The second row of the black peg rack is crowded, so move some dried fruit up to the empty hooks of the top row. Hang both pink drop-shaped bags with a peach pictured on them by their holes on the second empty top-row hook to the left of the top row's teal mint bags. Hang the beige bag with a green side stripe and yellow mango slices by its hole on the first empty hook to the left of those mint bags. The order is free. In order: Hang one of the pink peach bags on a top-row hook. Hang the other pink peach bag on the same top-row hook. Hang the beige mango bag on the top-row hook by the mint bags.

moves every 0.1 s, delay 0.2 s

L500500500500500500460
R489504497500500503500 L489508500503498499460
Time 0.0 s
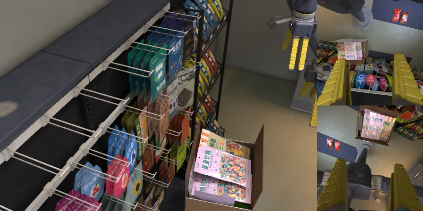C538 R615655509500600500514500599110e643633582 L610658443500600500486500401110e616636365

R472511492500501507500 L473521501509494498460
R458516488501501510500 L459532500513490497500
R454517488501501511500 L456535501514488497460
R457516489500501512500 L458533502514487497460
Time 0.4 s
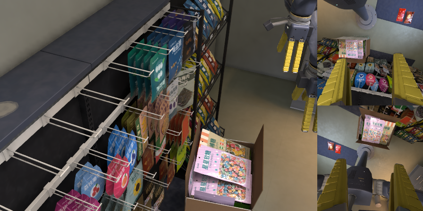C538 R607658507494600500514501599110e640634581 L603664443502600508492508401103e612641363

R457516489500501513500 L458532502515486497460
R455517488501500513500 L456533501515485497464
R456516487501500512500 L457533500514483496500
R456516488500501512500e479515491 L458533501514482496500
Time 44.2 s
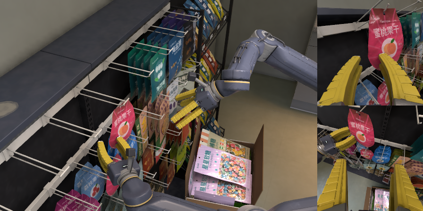C538 R515692483421561507516509598110e600666555 L458709462455491589588514546047e569727396

hold
hold
hold
hold
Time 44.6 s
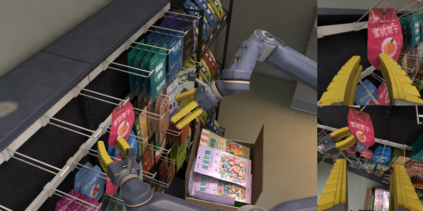C538 R515692483421561507516509598110e600666555 L458709462455491589588514546047e569727396

hold
hold
hold
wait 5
L512497492
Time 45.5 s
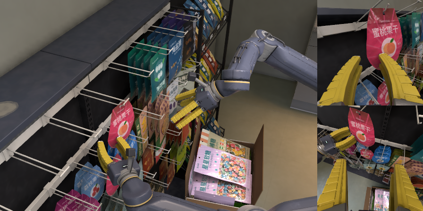C538 R515692483421561507516509598110e600666555 L458709462455491589588514546047e569727396

L523494487500499500475
L527491487500496499500
L524487498501494497500
L520483509502491495500e511494465
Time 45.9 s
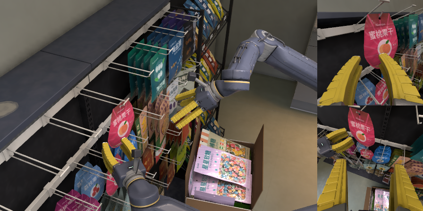C538 R515692483421561507516509598110e600666555 L463707458453491588587514547047e571731387

L515482515503489494500e508475469
L512483516502489495500
L508487513502492496500
L506490510502494497500
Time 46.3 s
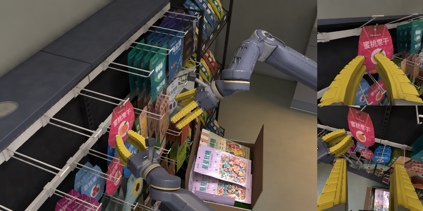C538 R515692483421561507516509598110e600666555 L471700462441493581580507559023e576729371

L505492509501495497500
L506492510501495497500
L507492510501495497500
L505492507501494497500
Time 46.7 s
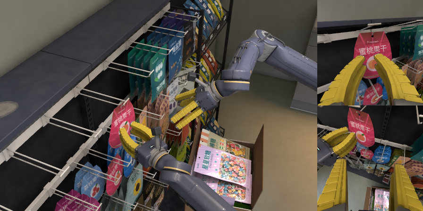C538 R515692483421562507516509598110e600666555 L474696467434494575575502566023e577713366

L505490507501493496500
L505488510501491495500
L504487513500490495500
L497488514500491496500
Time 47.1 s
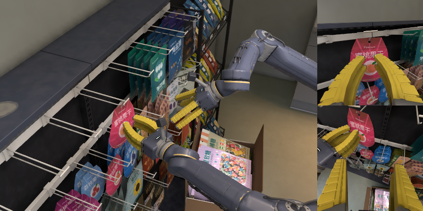C538 R515692483421562507516509598110e600666555 L476692470428495569569497572023e580687369

L489492515500494497500
L483496514
L481497512
L482499509500499499500
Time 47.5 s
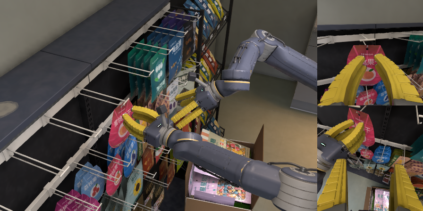C538 R515692483421562507516509598110e600666555 L474688476421498561561494579023e582669380

L483501508
L484500508500500500500
L484501508
L484501507
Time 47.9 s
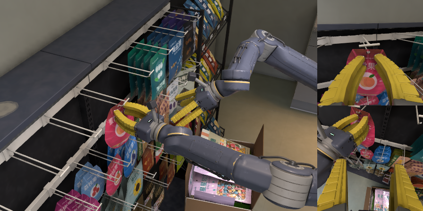C538 R515692483421561507516509598110e600666555 L467687480420499560560493579023e578672388

L485500507
L485499507
L484500507
L484500508
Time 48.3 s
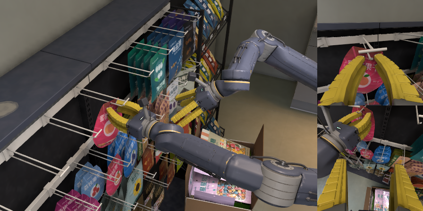C538 R515692483421561507516509598110e600666555 L460687483421499561561493579023e575677393

L485500507
L490500504
L496500502
hold
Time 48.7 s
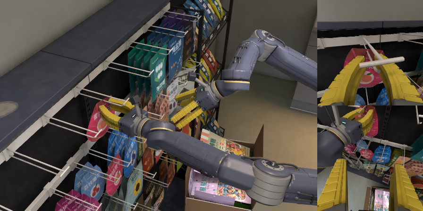C538 R515692483421562507516509598110e600666555 L454687486421499561561493579023e572684400

hold
hold
hold
L500500500
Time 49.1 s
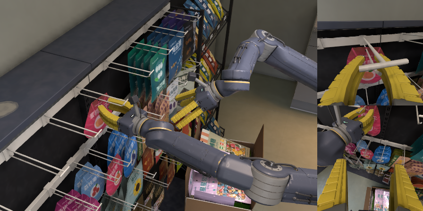C538 R515692483421561507516509598110e600666555 L453687486420499561561493579023e571686401

hold
hold
hold
hold
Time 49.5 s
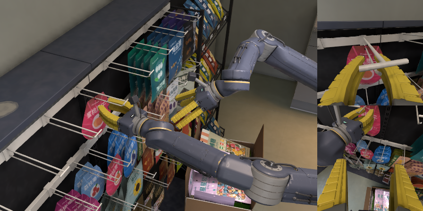C538 R515692483421561507516509598110e600666555 L453687486420499561560493579023e571686401

hold
hold
hold
hold
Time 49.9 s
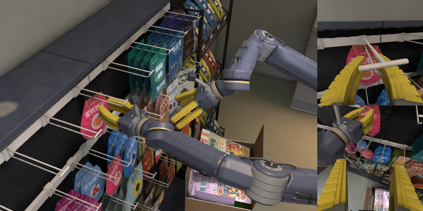C538 R515692483421561507516509598110e600666555 L453687486420499561560493579023e571686401

hold
hold
hold
hold
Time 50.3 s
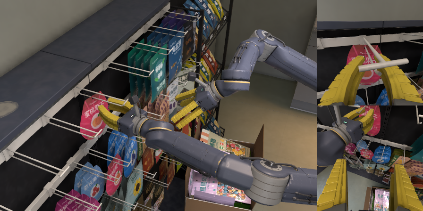C538 R515692483421561507516509598110e600666555 L453687486420499561560493579023e571686401

hold
hold
hold
hold
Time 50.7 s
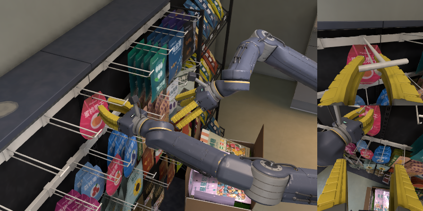C538 R515692483421561507516509598110e600666555 L453687486420499561560493579023e571686401

hold
hold
hold
L515504492
L531509483
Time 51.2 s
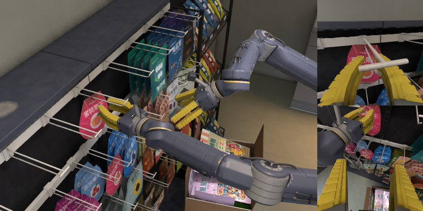C538 R515692483421561507516509598110e600666555 L453687486420499561560493579023e571686401

L537514476500501500500
L534521478499504500500
L527532479498507500500
L522538479498510501500
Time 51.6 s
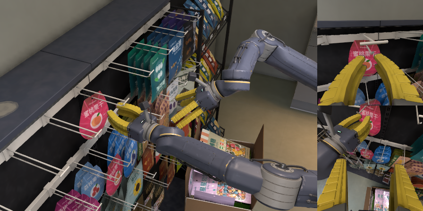C538 R515692483421561507516509598110e600666555 L463690481420498561561493579023e575678390

L515535482498510501500
L510530486498509501500
L510525490499509501500
L509527488499508501519
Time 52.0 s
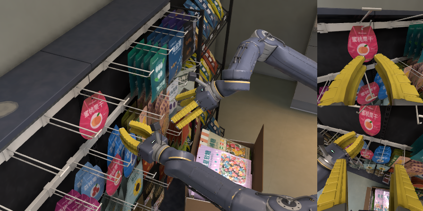C538 R515692483421561507516509598110e600666555 L472704472427499569569496573023e577692372

L507530484498506502500
L507531484498506502500e508569490
L506535483498505502500e510563494
L503542481497504502500e511557497
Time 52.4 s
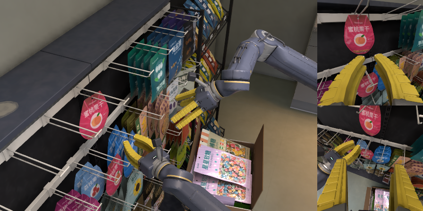C538 R515692483421561507516509598110e600666555 L476715467435500576576499565023e578718364

L499548479496503503500e512551500
L496550479495501503500e511544502
L494549480495500503500e510538504
L494549480495500502500
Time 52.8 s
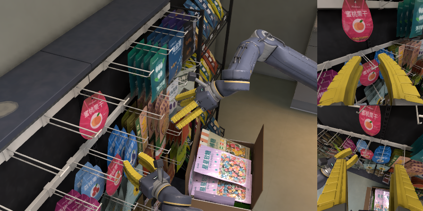C538 R515692483421561507516509598110e600666555 L477732459439503579579504561043e582741362

L492545482496500502500
L488537489496499502500
L483526500497499502500
L478515511
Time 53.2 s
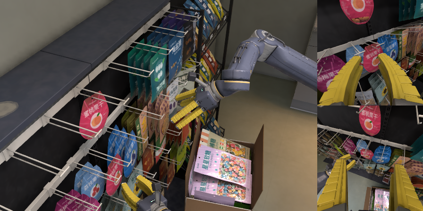C538 R515692483421561507516509598110e600666555 L474752451439506579579511560043e586755364

L475507518
L473502521
L473501520
L473502520
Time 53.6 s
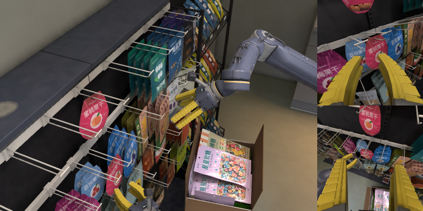C538 R515692483421562507516509598110e600666555 L466759454439507579579514560043e582758376

L477502518
L487501511
hold
hold
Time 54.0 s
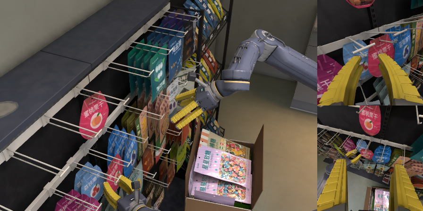C538 R515692483422562507516509598110e600666555 L455760462439507579579514560043e575753394

hold
L497500505
L494501509
L493501513
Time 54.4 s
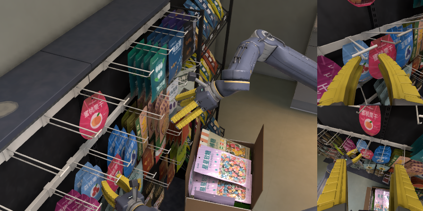C538 R515692483421561507516509598110e600666555 L454760463439507579579514560043e574752396

L494502513
L493501512
L493501512
L496501508
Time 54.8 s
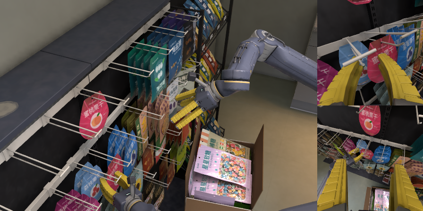C538 R515692483421562507516509598110e600666555 L452761467439507579579514560043e573750404

hold
hold
L500500500500500500460
L500500501500500500460
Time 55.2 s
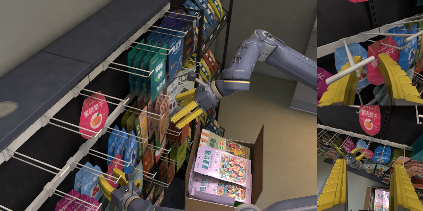C538 R515692483421561507516509598110e600666555 L450761470439507579579514560043e571746410

L500500501500500500460
hold
hold
L500500500500500500467
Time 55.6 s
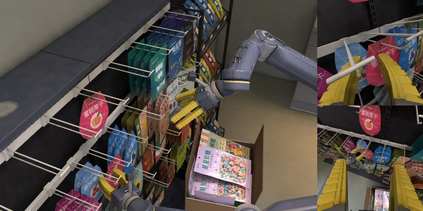C538 R515692483421561507516509598110e600666555 L450761470439507579579514560042e571746411

hold
hold
L500500500
hold
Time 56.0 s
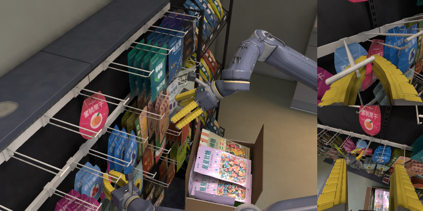C538 R515692483421561507516509598110e600666555 L450761471439507579579514560000e571746411

hold
hold
L499500499500499499510
hold
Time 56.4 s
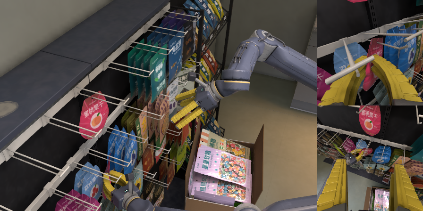C538 R515692483421561507516509598110e600666555 L450761471439507579579514560000e571746411

hold
hold
hold
hold
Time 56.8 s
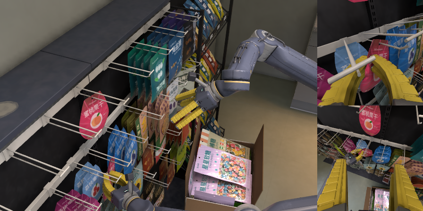C538 R515692483421561507516509598110e600666555 L450761470439507579579514560004e571746410

L500500500
L502500497
L504500494
L503500495
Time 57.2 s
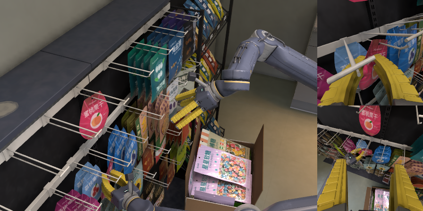C538 R515692483421561507516509598110e600666555 L450761470439507579579514560014e571746410

hold
hold
L500500499500500500482
hold
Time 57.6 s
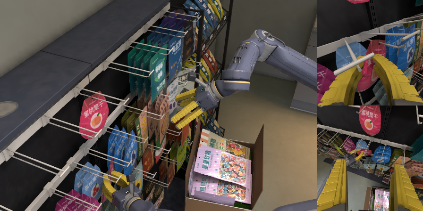C538 R515692483421561507516509598110e600666555 L452761469439507579579514560012e572749406

L499500500500499500500
hold
hold
hold
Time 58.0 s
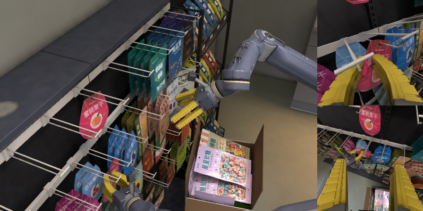C538 R515692483421561507516509598110e600666555 L452761469439507579579514559011e572749406

hold
L499501499
hold
hold
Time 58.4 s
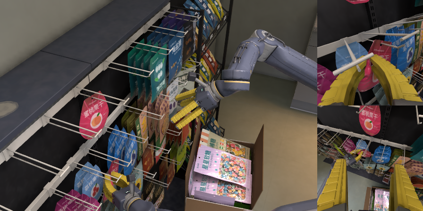C538 R515692483421561507516509598110e600666555 L452761469439507579579514560000e572749406

hold
L510500499499506499500
L520500498499513498500
L526499494500516497500
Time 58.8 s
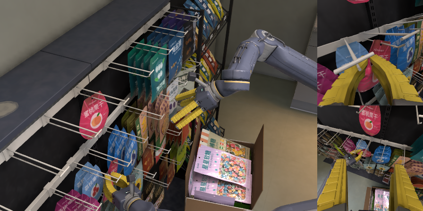C538 R515692483421561507516509598110e600666555 L452761469439507579579514560000e572749406

L527498493500515498500
L526497490499513500500
L524496490498511503500
L523495490497509506500
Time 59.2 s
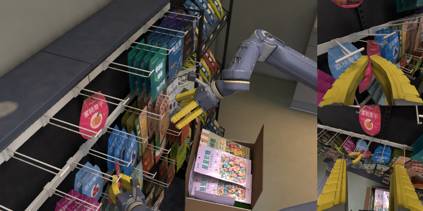C538 R515692483421561507516509598110e600666555 L461760467455509589589512544000e572747401

L523494489497507507500
L526494486497506508500
L527492486498505509500
L525482492499504507500
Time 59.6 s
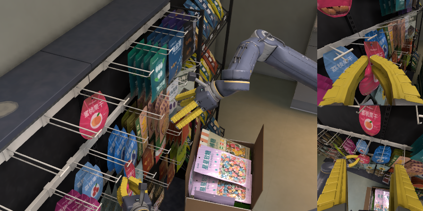C538 R515692483421561507516509598110e600666555 L470759463466510594593519531000e575750390

L520469499502502504500
L514455506504501501500
L510448509505500499500
L507445511505500498500
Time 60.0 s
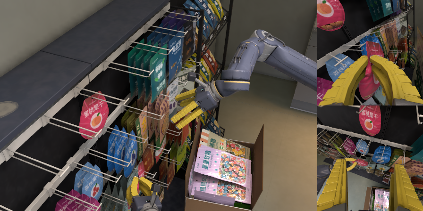C538 R515692483421561507516509598110e600666555 L480752459471508595592528526000e580753377

L507446511505500498500
L505448509506500497500
L503450506506499496500
L500452504506499495500
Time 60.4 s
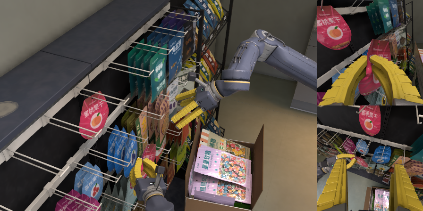C538 R515692483421561507516509598110e600666555 L484730463472503596593524527000e579746374

L498453502506499495500
L497454502505500495500
L497454501505500495500
L497453501505499494500
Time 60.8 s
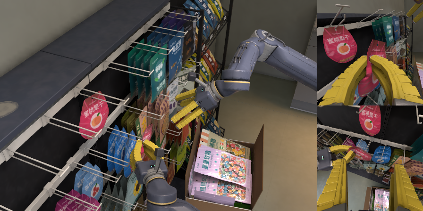C538 R515692483421561507516509598110e600666555 L484710465472496596595515529000e576738374

L497457501505498494500
L498472501
L499490500502499499500
hold
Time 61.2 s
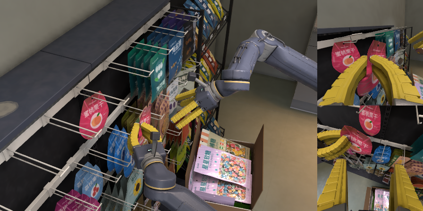C538 R515692483421561507516509598110e600666555 L483691466471492596596505529000e573728377

hold
L500499500
hold
hold
